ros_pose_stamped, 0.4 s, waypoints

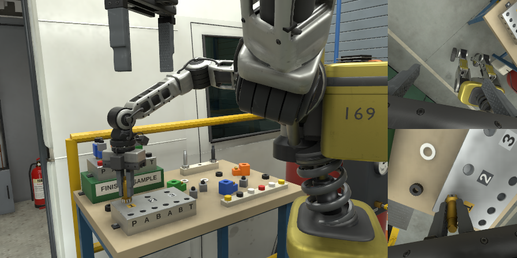R 486 -38 77, 0 1 -100, -100 -6 0, 15. L 225 257 412, 0 0 -100, 0 -100 0, 110. Base. Camera 0 643 391, 37 -91 -17, -93 -37 -2
right_pose: {position: {x: 0.4860, y: -0.0380, z: 0.0770}, orientation: {x: -0.728, y: 0.685, z: 0.003, w: 0.001}}
right_gripper: {position: 0.0152}
left_pose: {position: {x: 0.2253, y: 0.2572, z: 0.4122}, orientation: {x: 1.000, y: 0.001, z: 0.000, w: 0.000}}
left_gripper: {position: 0.1100}
base: {forward: 0.0000, left: 0.0000, turn_left: 0.000}

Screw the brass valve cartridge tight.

right_pose: {position: {x: 0.4861, y: -0.0380, z: 0.0771}, orientation: {x: -0.797, y: 0.604, z: 0.003, w: 0.001}}
right_gripper: {position: 0.0302}
